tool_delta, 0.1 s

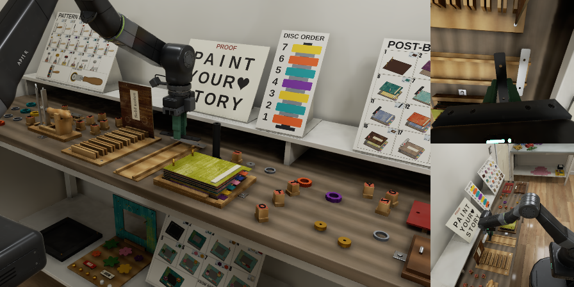R -96 402 1086, 0 100 0, 42 0 91, 21. Base. Camera 462, 1 37 93, 100 -2 0

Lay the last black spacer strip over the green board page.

R487472482500500472479 B500500500
